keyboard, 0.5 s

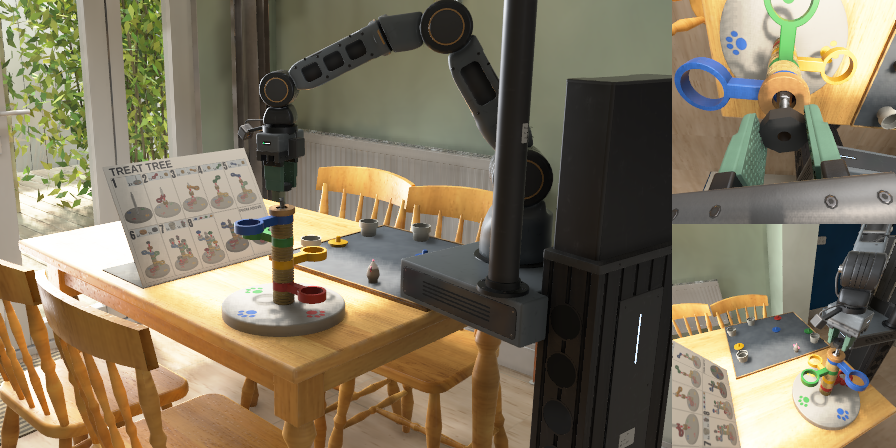R -110 310 1506, 0 100 0, 49 0 87, 35. Base. Camera 592, 0 25 97, 100 0 0

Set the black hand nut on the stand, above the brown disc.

> d1 f10 x10
